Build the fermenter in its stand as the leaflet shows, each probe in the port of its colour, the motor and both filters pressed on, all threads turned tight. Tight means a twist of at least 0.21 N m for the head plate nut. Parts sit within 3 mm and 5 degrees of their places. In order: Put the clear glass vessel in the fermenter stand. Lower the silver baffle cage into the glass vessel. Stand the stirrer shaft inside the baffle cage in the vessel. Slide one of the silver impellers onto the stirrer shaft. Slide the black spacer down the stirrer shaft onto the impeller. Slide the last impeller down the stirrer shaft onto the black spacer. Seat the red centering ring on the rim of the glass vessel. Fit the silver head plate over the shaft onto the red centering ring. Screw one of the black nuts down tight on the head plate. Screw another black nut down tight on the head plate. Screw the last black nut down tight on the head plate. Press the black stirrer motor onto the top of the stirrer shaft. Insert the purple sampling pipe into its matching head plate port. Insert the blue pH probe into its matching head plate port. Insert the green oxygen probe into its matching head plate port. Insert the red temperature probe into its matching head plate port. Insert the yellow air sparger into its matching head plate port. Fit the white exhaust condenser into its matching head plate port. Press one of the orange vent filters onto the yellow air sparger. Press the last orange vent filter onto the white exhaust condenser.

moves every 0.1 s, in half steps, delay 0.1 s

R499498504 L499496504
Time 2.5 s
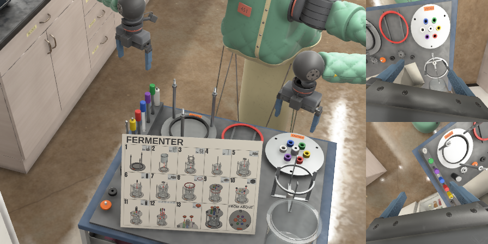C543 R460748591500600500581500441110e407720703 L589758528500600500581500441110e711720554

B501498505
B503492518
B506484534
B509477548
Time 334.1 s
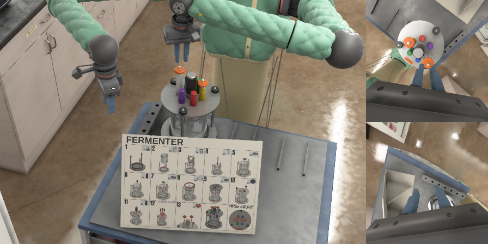C543 R443753539500600500461500592040e391709654 L500736581500600500402500478017e622701555

L595480477e583514501
L599490474500500500508e588518504
L599492476e589518508
L596492479500500500508e587522510
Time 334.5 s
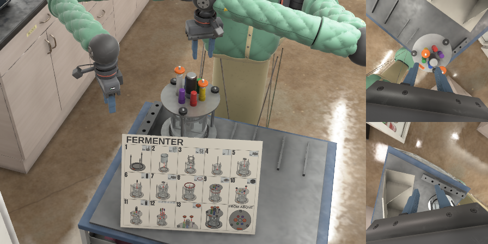C543 R444753539500600500461500592040e391709654 L519731576500600500402500478041e641701556

L596490481e588522514
L596492481500500500506e589504524
L590494481e583504526
L578492482499500498503e565512520
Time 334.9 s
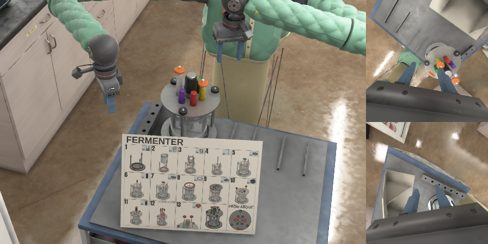C543 R443753539500600500461500592040e391709655 L543729570499600500402499478055e668702561

L562494486e549516514
L547496490e535518509
L531498494e524514506
L520498497
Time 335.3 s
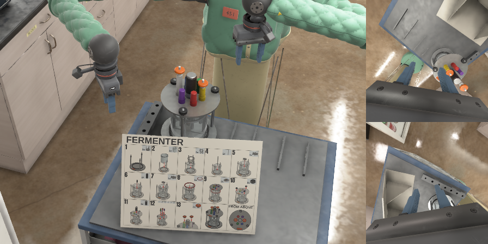C543 R443753539500600500461500592040e391709655 L554729567500600500402500478058e676704564

L513496501
L507496502
hold
L502498501
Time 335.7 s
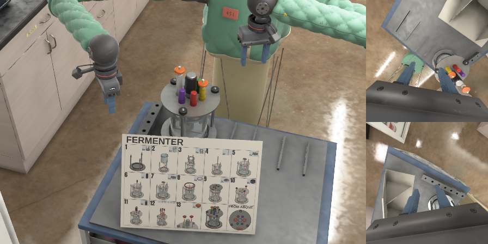C543 R443753539500600500461500592040e391709655 L557728566500600500402500478058e679704565

hold
hold
hold
hold
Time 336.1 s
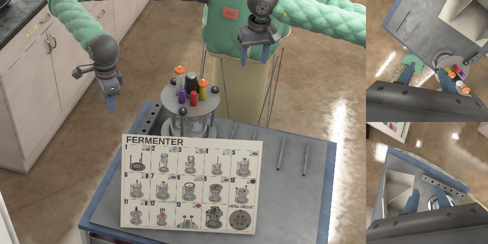C543 R443753539500600500461500592040e391709655 L557729566500600500402500478058e679704565

hold
hold
hold
hold
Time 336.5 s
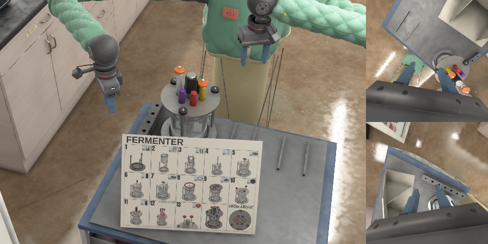C543 R443753539500600500461500592040e391709655 L557729566500600500402500478058e679704565

done
